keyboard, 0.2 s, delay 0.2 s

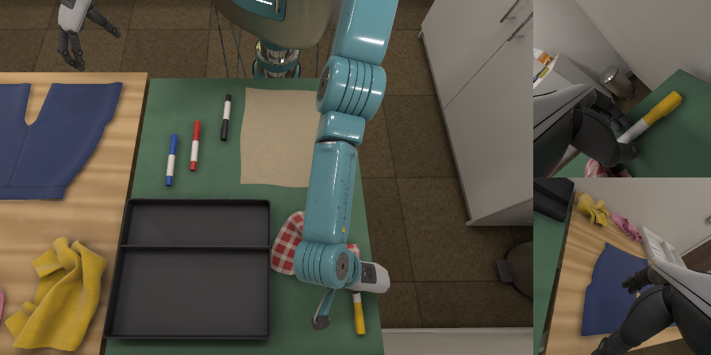R -384 556 548, 0 100 0, -58 0 -82, 96, tips 15 -12 123, 21 106 124, 4 106 125. L 194 684 40, 0 100 -3, -100 0 -1, 28, tips 16 -26 124, 21 -68 125, 4 -70 125. Base. Camera 699, 1 93 38, 100 -1 0

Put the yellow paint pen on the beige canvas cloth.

L> z5 thumb 0 -2 0 index 0 3 0 middle 1 3 0
